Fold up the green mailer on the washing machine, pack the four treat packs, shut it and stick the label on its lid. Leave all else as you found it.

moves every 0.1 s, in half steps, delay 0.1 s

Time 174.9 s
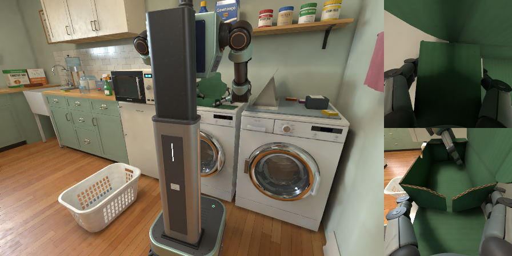C520 R550576606423541549553497585126t500426645i512580643m488578645e567542503 L512578641532583546583498445090t500551646i512450646m488438646e464541541

L488464485t500492500i500506501m500510502
L489464488t500491500i500507501m500512502
L492462493t500493500i500506500m500509501
L491460495t500495500i500505500
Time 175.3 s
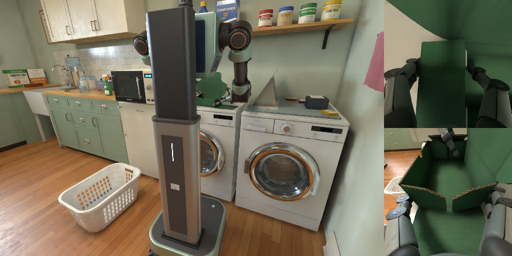C520 R550576606423541549553497585126t500426644i512580643m488578645e567542503 L510571639533583545583497445078t500545646i512454647m488445647e462542540

L491462495t500509500i500494500m500501500
L492462493i500491500m500501500
L492466493496502499500t500502498i500499499m500504499
L486472497485508493500t500496498i500499500m500510496
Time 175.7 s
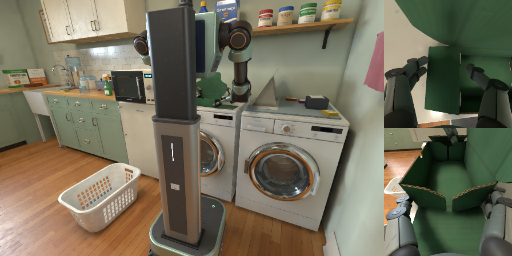C520 R550576606423541549553497585126t500426644i512580643m488578645e567542503 L508563638533583545583497445080t500548646i512452647m488449647e462541541

L483476501472512489500t500495498i500499500m500507497
L480480504466514487500t500496497m500505497
L480482504466514487500t500496501i500504500m500502502
L480486502468514487500t500500501i500500499m500500501
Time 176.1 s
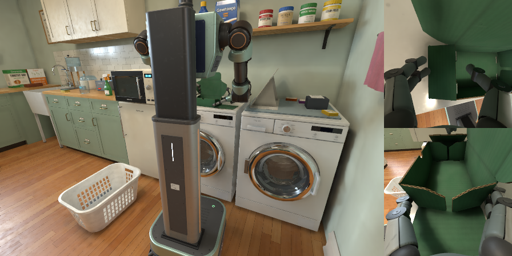C520 R550576606423541549553497585126t500425644i512580643m488578645e567542503 L505558638542587528578481441072t500543643i512451647m488458644e456537552

L481494500469514485500t500496495i500508495m500509488
L481502500469514485500t500491487i500512488m500511485
L480506502466514487500t500490486i500514485
L482510503466512487500i500510489m500502495
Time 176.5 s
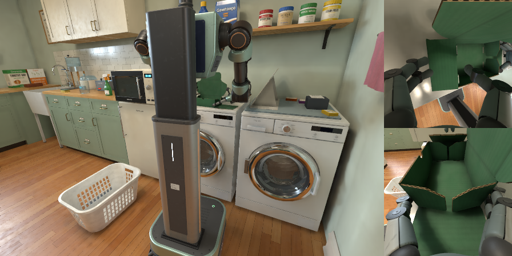C520 R550576606423541549553497585126t500426644i512580643m488578645e567542503 L501557638552585502569459440057t500538639i512460642m488467636e449528563

L485508501472512489500t500502500i500504494m500500499
L492502499485506493500
Lt500503501
L499500496t500497497
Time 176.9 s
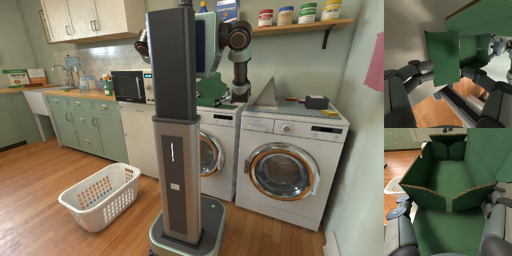C520 R550576606423541549553497585126t500425644i512580643m488578645e567542503 L498558638559579481560442445048t500534632i512469631m488469631e448518571

Lt500496500i500503499m500503499
Lt500501501i500501500m500501500
Lt500500499i500501500m500501500
L499500497t500499498i500499501m500499501
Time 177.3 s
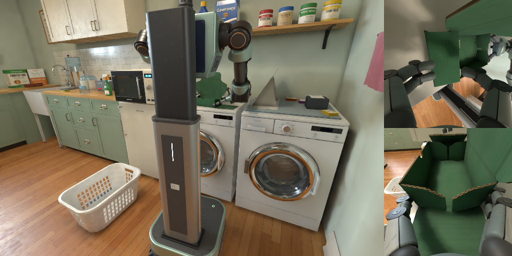C520 R550576606423541549553497585126t500425644i512580643m488578645e567542503 L498559638558579481560442445045t500533632i512471630m488471630e447519571

L494510498496502494500i500499500m500499500
L488518498491502489500t500499499
L485522499492500487500
L489522496494500487500
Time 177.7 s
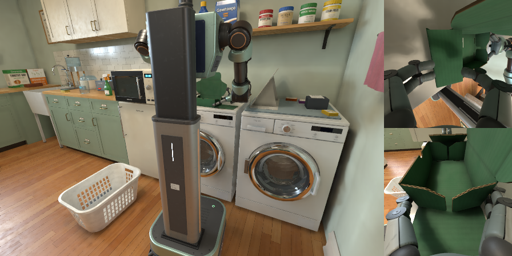C520 R550576606423541549553497585126t500425644i512580643m488578645e567542503 L497562638562575477556437447045t500532630i512470630m488470631e447517572

L500524494497500491500
L507526492501500492500
L510526489502500494500
L511522487501500496500
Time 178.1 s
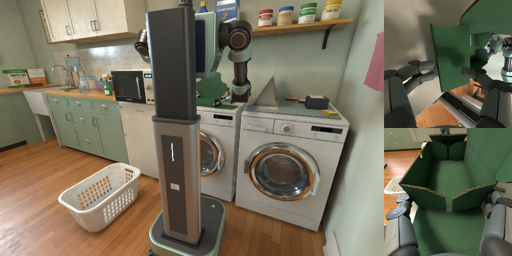C520 R550576606423541549553497585126t500425644i512580643m488578645e567542503 L497568637568570476551432448045t500532630i512470630m488470631e446516573

L515504486
L520488484500500500500
L523482480499500504500
L525486481499500508500
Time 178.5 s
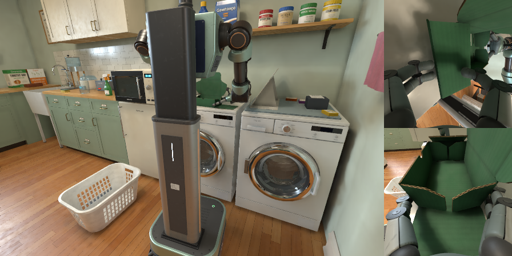C520 R550576606423541549553497585126t500425644i512580643m488578645e567542503 L501568635568569476551432448045t500531629i512469630m488470631e446519571

L525490481503498509500
L528494480509496511500t500499500i500502500m500501500
L527500482514496515500
L525502483515496513500
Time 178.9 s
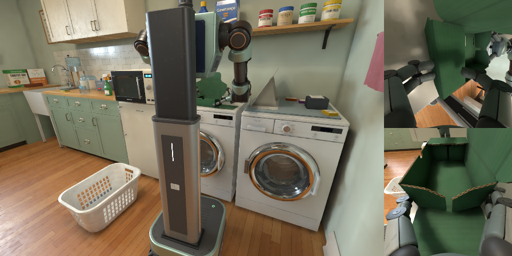C520 R550576606423541549553497585126t500425644i512580643m488578645e567542503 L506567632563576480558438446044t500531629i512469630m488470631e449525566

L514502490508498507500i500502500
L504500495i500502501
L499498497500500500500
hold
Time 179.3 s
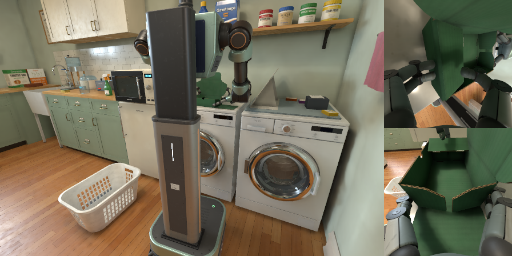C520 R550576606423541549553497585126t500425644i512580643m488578645e567542503 L509568630559579485561444444043t500531629i512471631m488470631e452529562

Li500502500
L501502498505498504500t500499500
L506514502519494513500t500496499i500503499m500502499
L510522508532490517500i500503499m500503499
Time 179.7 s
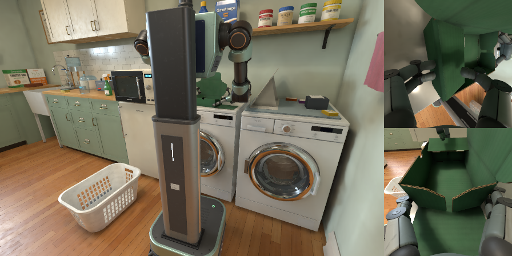C520 R550576606423541549553497585126t500425644i512580643m488578645e567542503 L509568631557581489563448443042t500530629i512471631m488470631e452529562

L515524513535490514500i500503499
L513522517533490509500t500498500m500502500
L512522521530492506500t500498500i500502500m500502500
L512520521528492505500i500502500
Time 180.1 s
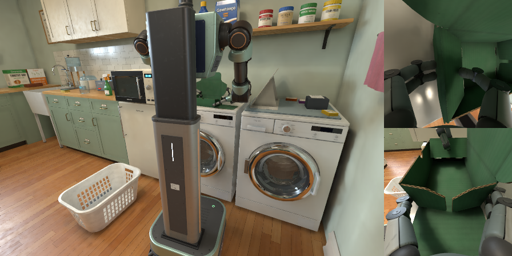C520 R550576606423541549553497585126t500426644i512580643m488578645e567542503 L511574634549586514572469438037t500527629i512474630m488473630e456536553

L508518520526490504500t500497500i500502500m500502500
L508514515522490505500i500502500m500502500
L504512514522490505500t500496499i500503500m500503500
L504512512519492506500t500496499i500503500
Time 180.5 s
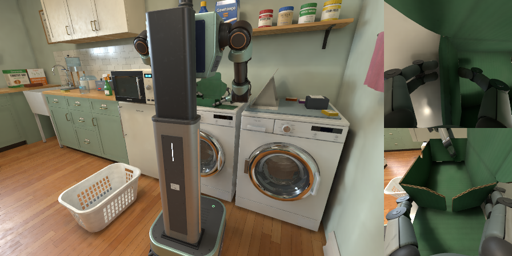C520 R550576606423541549553497585126t500426645i512580643m488578645e567542503 L513578639544584532577483438032t500525629i512476630m488475630e459539547

L501508509514492509500t500496498i500503499m500503499
L498502506509492509500t500496499i500504499m500503499
L496500505508492509500t500496499m500503499
L496498505506492508500t500495499i500504499m500504499
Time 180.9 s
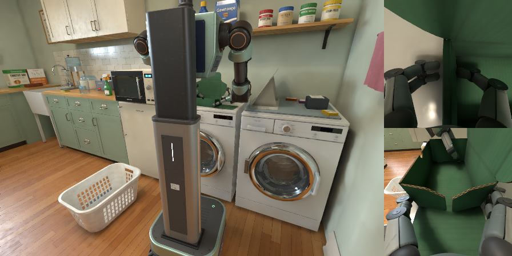C520 R550576606423541549553497585126t500426645i512580643m488578645e567542503 L513580642537583542581494442025t500521628i512480629m488479629e462541543

L497498501t500495499i500504499m500504500
Lt500495498i500504499m500504499
Lt500503502i500497502m500498502
Lt500505503
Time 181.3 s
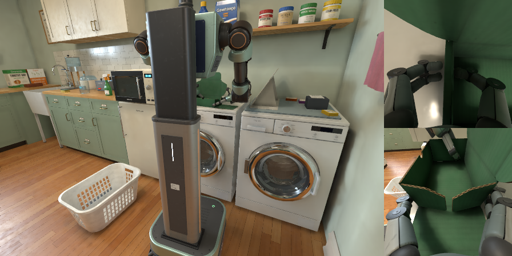C520 R550576606423541549553497585126t500426645i512580643m488578645e567542503 L513580642533583545583497444017t500517627i512484628m488483628e463541542

Rt500502501i500499500m500497501 Lt500504503i500499502m500500502
Rt500501500m500499500 Lt500498500m500501500
Rt500499500i500501500m500501500 Lt500494498i500504499m500503499
Rt500498500i500503499m500502499 Lt500497500i500501500m500501500
